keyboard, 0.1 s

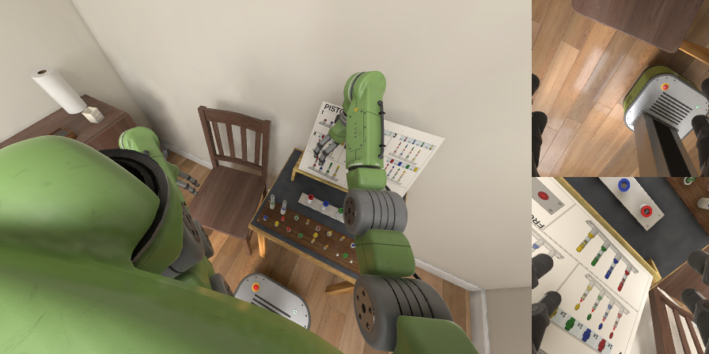R 247 539 453, 0 100 0, -94 0 -33, 109, tips 18 -63 147, 18 63 147, -18 63 147, -18 -63 147. L -338 638 363, 0 100 0, 100 0 4, 126, tips 18 74 147, 18 -74 147, -18 -74 147, -18 74 147. Base. Camera 822, 0 84 55, 100 0 0

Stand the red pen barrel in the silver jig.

R> d15 f3 s18 e4 x15 thumb 0 1 0 index 0 -4 0 middle 0 -4 0 ring 0 4 0
